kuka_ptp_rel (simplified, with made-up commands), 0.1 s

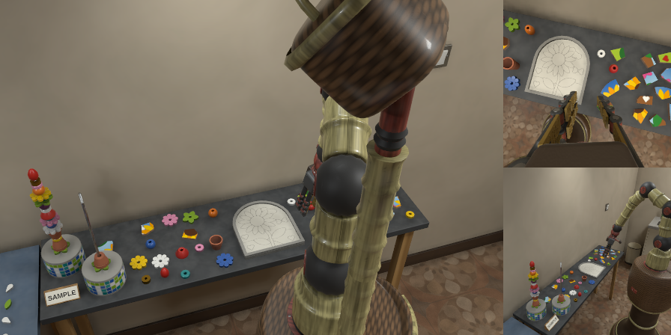R joints 79 1 54 98 34 18 -72, 170 -474 896, 21 -16 -96, -63 -78 -1, 43. Torso joints 266. Base. Camera -21 705 2047, 24 -73 -64, -95 -30 -1

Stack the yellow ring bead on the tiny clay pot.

PTP_REL {A1 2.61, A2 1.57, A3 -0.14, A4 -1.73, A5 -0.91, A6 0.78, A7 -1.10}
